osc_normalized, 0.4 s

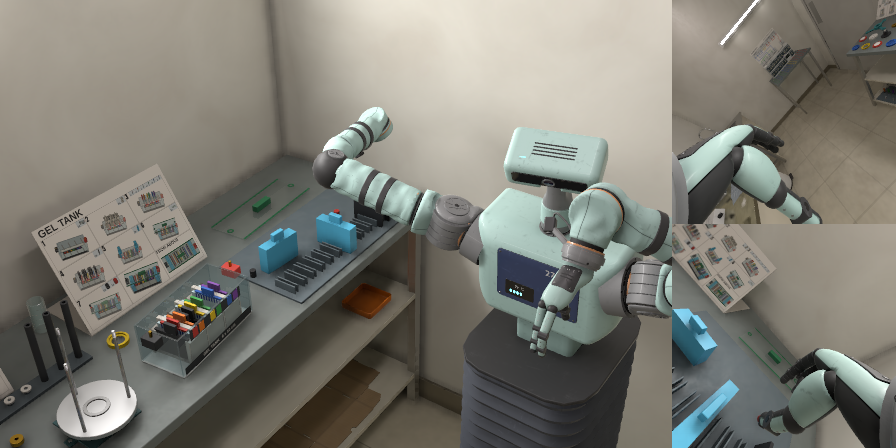R -123 -706 1092, 1 -8 -100, 7 -99 8, 28, tips 13 12 105, 13 67 106, 5 36 62. L 454 187 1352, 0 0 -100, -100 0 0, 81, tips 13 10 103, 18 -89 104, 3 -90 105. Base. Camera 1420 576 2203, -64 -55 -54, -62 78 -4

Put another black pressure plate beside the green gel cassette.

[-0.551, 0.033, -0.081, -0.008, -0.006, -0.027, 0.31, 0.000, 0.000, 0.000, 0.000, 0.000, 0.000, 0.000, 0.000, 0.000, 0.000, 0.000, 0.000, 0.000, 0.000, 0.000, -1.00, 0.000, 0.000, 0.000, 0.000, 0.000, 0.000, 0.000, 0.000, 0.000, 0.000, 0.000, 0.000]
